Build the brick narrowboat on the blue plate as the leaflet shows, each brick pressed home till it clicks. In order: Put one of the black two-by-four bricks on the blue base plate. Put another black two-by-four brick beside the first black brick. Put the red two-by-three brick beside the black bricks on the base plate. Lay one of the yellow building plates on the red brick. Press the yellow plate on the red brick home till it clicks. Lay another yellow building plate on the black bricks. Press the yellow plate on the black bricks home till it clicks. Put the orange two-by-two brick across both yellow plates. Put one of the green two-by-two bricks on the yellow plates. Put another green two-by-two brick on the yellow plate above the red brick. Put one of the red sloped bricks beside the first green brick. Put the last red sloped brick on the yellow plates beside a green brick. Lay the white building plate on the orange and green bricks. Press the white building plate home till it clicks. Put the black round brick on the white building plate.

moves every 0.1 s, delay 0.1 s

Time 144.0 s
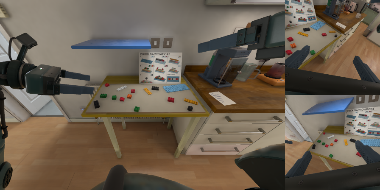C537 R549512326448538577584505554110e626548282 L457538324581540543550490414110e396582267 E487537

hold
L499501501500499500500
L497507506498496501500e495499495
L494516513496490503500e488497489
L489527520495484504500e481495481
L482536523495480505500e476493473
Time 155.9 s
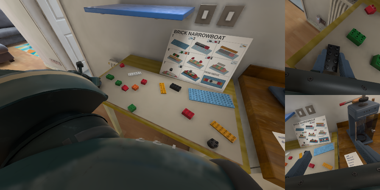C547 R605509251531538587593505464110e615545162 L428597373497568573600500503030e386523284 E541547

hold
hold
L501488499500501500500
L505476499500503500500
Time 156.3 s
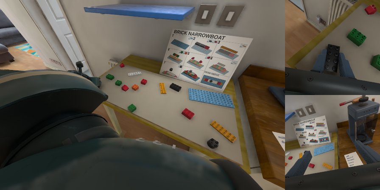C547 R605509251531538587593505464110e615545162 L428596373497568573600500503030e386523284 E541547

L518471498500507500500
L533474497500511500500
L545484496500515500500e504491513
L552493494500518500500e503498520
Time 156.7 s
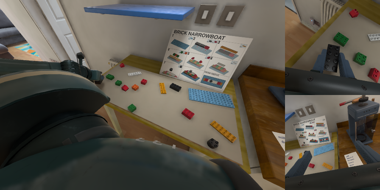C547 R605509251532538587593505464110e615545162 L438585372506568573600501491030e387516282 E541547

L554498493500518499500e503504524
L554500494500518499500
L554500493500518500500
L554500493500518500500
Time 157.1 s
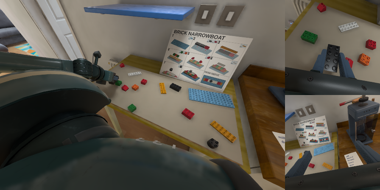C547 R605509251532538587593505464110e615545162 L462584369526568568593501464030e389517293 E541547

L554501492500518499500
L553501493500518499500
L553500493500518500500
L553500492500518500500
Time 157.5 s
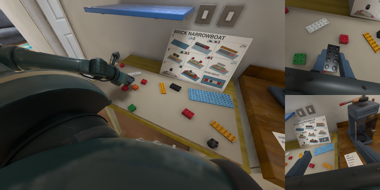C547 R605509251532538587593505464110e615545162 L486584366543568559580501440030e393523309 E541547

L553500491500518500500
L553500492500518499500
L552500492500518499500
L552500491500518500500
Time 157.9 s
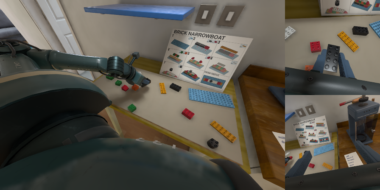C547 R605509251532538587593505464110e615545162 L509584362558568545561500421030e402534325 E541547

L552499491500518500500
L552500491500518500500
L552500491500518499500
L552500491500518499500
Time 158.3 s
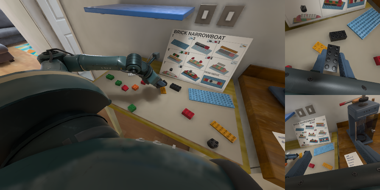C547 R605509251532538587593505464110e615545162 L532584358567569527537500407030e418546339 E541547

L551500491500518500500e544514519
L551500491500518500500e547509517
L551500491500517500500
L550500491500517500500
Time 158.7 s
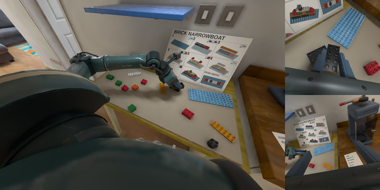C547 R605509251532538587593505464110e615545163 L555584354572569508511500401030e438553347 E541547

L549501491500518499500
L548504491500518499500
L542508492501515500500
L533513494501511500500
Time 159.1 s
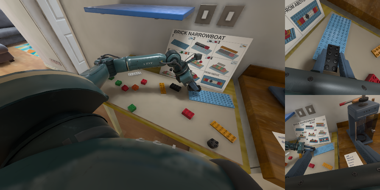C547 R605509251532538587593505464110e615545162 L576585350572568488484500401030e460557350 E541547

L519517497500507499500
R500500500 L506517499500504499500
L500510500
hold
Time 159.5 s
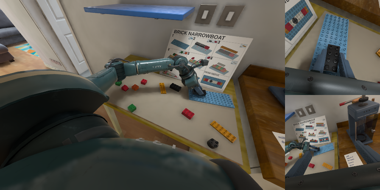C547 R605509251531538587593505464110e615545162 L583592349571568482475500403030e470560349 E541547

hold
L501502500
L501504501
L500504501
L500503501
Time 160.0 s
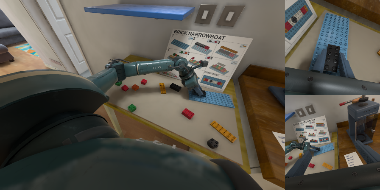C547 R605509251531538587593505464110e615545163 L584593349571568482475500403030e471561348 E541547

L500503500
L500505500
L500507500500500501500
L499512500
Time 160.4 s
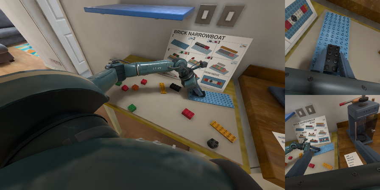C547 R605509251531538587593505464110e615545163 L584594349571568482475501403030e471562348 E541547

L499517500501500502500
L499523500501500503500
L499528500500500505500
L499531500
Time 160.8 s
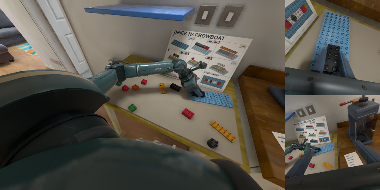C547 R605509251532537587593505464110e616545163 L584595350572568483475502403030e471562349 E541547

hold
L499532500
hold
hold
L499519500500500503500
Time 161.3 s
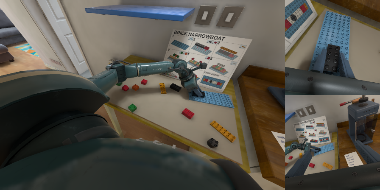C547 R605509251532537587593505464110e616546164 L585595350571568483475502403030e472562349 E541547

L499509500499500502500
L500504500499500501500
L500502500499500501516
hold
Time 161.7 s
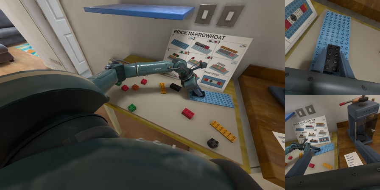C547 R605509251531538587593505464110e615545163 L584594349571568482475501403030e470562348 E541547

hold
hold
L500498500
L500491500
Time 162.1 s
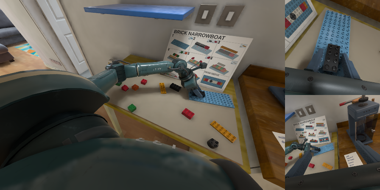C547 R605509251532538587593505464110e615545162 L584595349571568482475501403046e471562348 E541547

L498483501500501500500
L490477506500505499500
L481477510500509498500
L473481514499513497500
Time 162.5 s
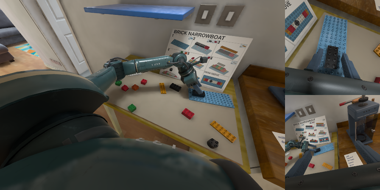C547 R605509251531538587593505464110e615545163 L581587351570568478470501405046e469560349 E541547

L467487517498516497500
L464491519498517496500
L464494518498517496500
L466499516498516497500
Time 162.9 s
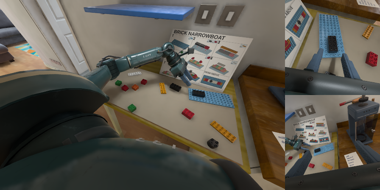C547 R605509251531538587593505464110e615545163 L566582358567564461449501414046e462558350 E541547

L471503515498514497500
L480509510499510498500
L490514505499505500500
L496510501500502500500
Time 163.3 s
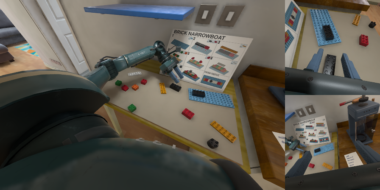C547 R605509251531538587593505464110e615545163 L555584363561560448434501425046e460559350 E541547

L499504500
hold
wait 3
L501500500
hold
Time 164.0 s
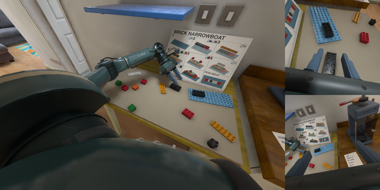C547 R605509251531538587593505464110e615545163 L555586364560560448434501425046e460560349 E541547

hold
hold
L499507500
L499514499500499500500
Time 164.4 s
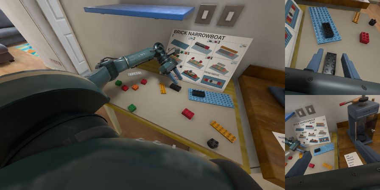C547 R605509251531538587593505464110e615545163 L555586364560560448434501425046e461560349 E541547

L499519499
L499519500500499500500
L499516500
L500512500
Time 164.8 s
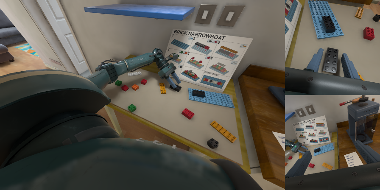C547 R605509251531538587593505464110e615545163 L554594364561560448435501424046e460563348 E541547

L500507500
hold
hold
L500500500500500500460
L500500500500500500460
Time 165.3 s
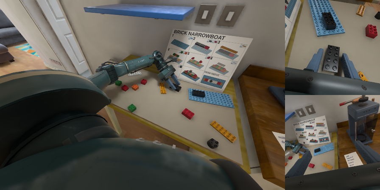C547 R605509251531538587593505464110e615545163 L554596363561560449435501424046e460564348 E541547

L500500500500500500460
L500500500500500500464
hold
hold
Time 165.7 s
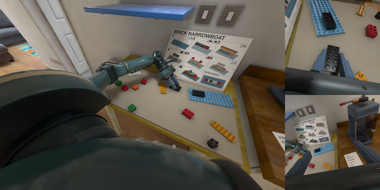C547 R605509251531538587593505464110e615545163 L554596363561560449435501424030e460564348 E541547

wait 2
L501488500
L504476499500499500500
L516471494500495500500
L529475488499491500500
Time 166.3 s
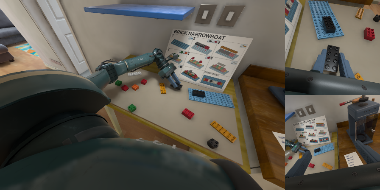C547 R605509251531538587593505464110e615545163 L555591363561560449435501424030e460562348 E541547

L540484483500489500500
L545493481500488500500
L547498480500487500500
L547501481500487500500e524496499
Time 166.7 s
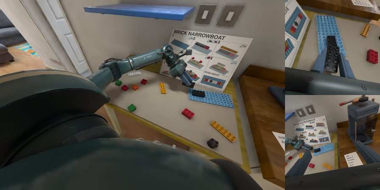C547 R605509251532538587593505464110e615545163 L571584357568560459448501415030e466561349 E541547

L547503481500487500500e527495498
L546504482500487500500e529499495
L539509484500489500500
L531515488500491499500
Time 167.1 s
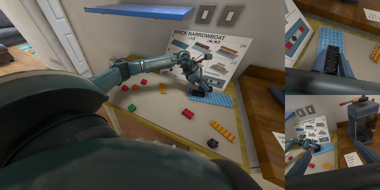C547 R605509251532538587593505464110e615545163 L592585348575560472465500406030e477560348 E541547

L518518493500494499500
L506517497500497500500
L500510500
hold
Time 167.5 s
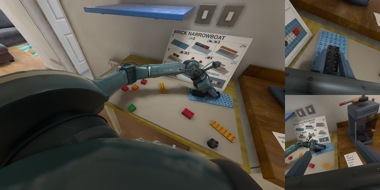C547 R605509251532538587593505464110e615545163 L600591345578560479474500403030e483562345 E541547

hold
hold
L498501501
L496502501
L497503500
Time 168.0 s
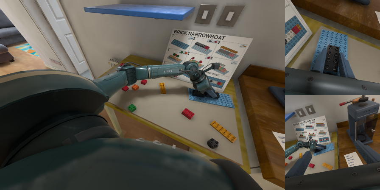C547 R605509251531538587593505464110e615545163 L600592345577560479474500403030e483563345 E541547

L499503500
L500504500
L500505500
L500507500501500501500
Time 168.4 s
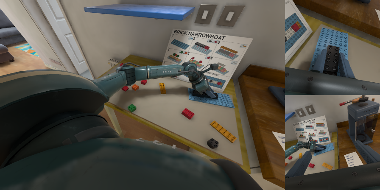C547 R605509251531538587593505464110e615545163 L599594345578560479474500403030e482564345 E541547

L500512500
L499517500501500502500
L499523500500500504500
L499529500500500505500
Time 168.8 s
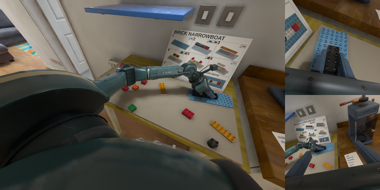C547 R605509251532537587593505464110e616545163 L600594345578559480474502403030e483564345 E541547

L499532500501500505500
L499533500
hold
hold
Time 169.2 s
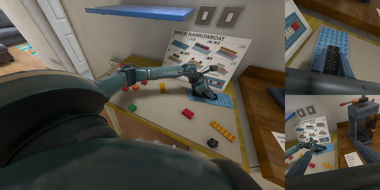C547 R605509251532537587593505464110e616546164 L600595346578559480474501403030e484564345 E541547

L499520500500500503500
L500508500500500502500
L500504500
L500501500500500501516
hold
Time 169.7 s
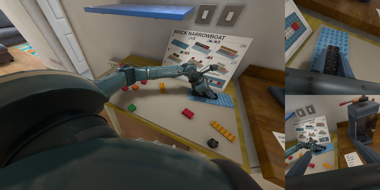C547 R605509251531538587593505464110e615545163 L599594345578560480474501403030e482564345 E541547

hold
hold
L500498500
L500492500
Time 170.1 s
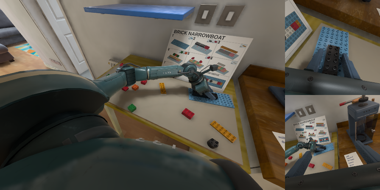C547 R605509251531538587593505464110e615545162 L599595345577560480474501403046e482564345 E541547

L498484499
L490478493500504500500
L480477485500508500500
L470481478500512500500
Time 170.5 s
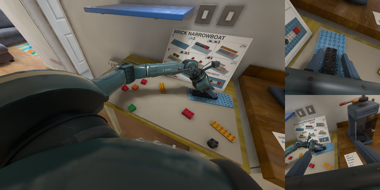C547 R605509251531538587593505464110e615545163 L597589344577560478472501404046e481561346 E541547

L463487473500515501500
L459493470500517501500
L458495469500517501500
L457496469500517501500
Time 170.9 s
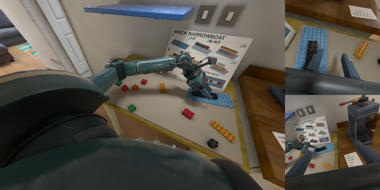C547 R605509251531538587593505464110e615545163 L582582333570561464453502412046e469560349 E541547

L457497469500517501500
L461500472500516500500
L467505476500514500500
L478510485499509500500
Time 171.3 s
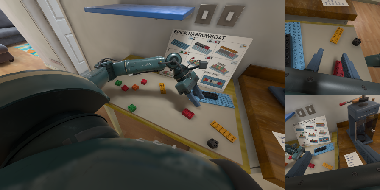C547 R605509251531538587593505464110e615545163 L564581320559562449433502425046e458561349 E541547

L489514492499505501500
L496510497
L500504499
hold
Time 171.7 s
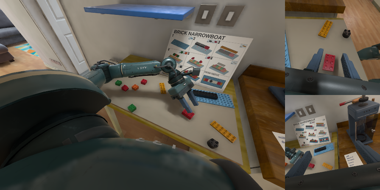C547 R605509251531538587593505464110e615545163 L558586315554562443427501432046e454563348 E541547

hold
L500507501
L500514501
L501519500
